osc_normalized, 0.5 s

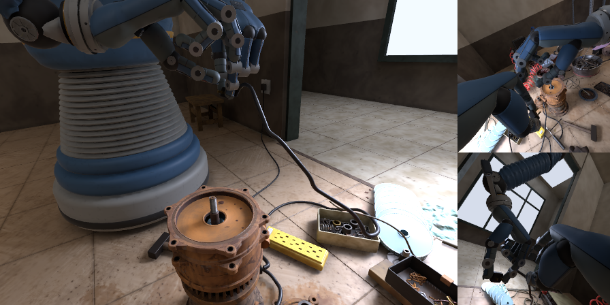R 521 169 521, 18 70 -69, 35 60 72, 36, tips 26 44 198, 41 106 200, 11 106 199, -18 65 106. L 445 222 458, -1 -16 -99, -100 9 -1, 13, tips 24 -47 198, 28 -101 200, 11 -72 101, -19 -69 90. Camera 974 -58 546, -81 42 -41, 48 87 -6

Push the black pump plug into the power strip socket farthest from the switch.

[0.000, -0.001, 0.000, 0.000, 0.000, -0.001, 0.53, 0.000, 0.000, 0.000, 0.000, 0.000, 0.000, 0.000, 0.000, 0.000, 0.000, 0.000, 0.000, 0.000, -0.001, 0.000, 0.000, 0.000, -0.001, 1.00, 0.000, 0.000, 0.000, 0.000, 0.000, 0.000, 0.000, 0.000, 0.000, 0.000, 0.000, 0.000]
